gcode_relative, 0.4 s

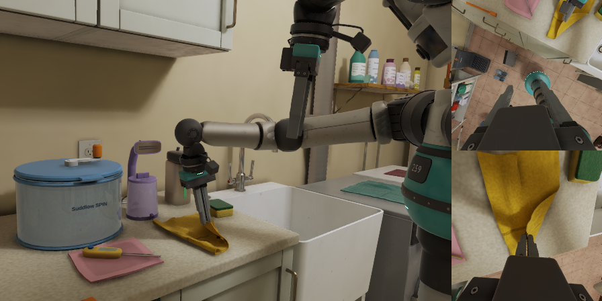R 489 -218 56, -20 -12 -97, -82 -52 23, 2. L 313 35 312, 9 -2 -100, -25 -97 -1, 59. Camera 402 639 352, 5 -99 -13, -100 -5 4

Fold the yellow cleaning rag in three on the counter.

T1 G91 G1 X13.3 Y18.5 Z1.3 A-0.8 B0.9 C15.7 S0.0
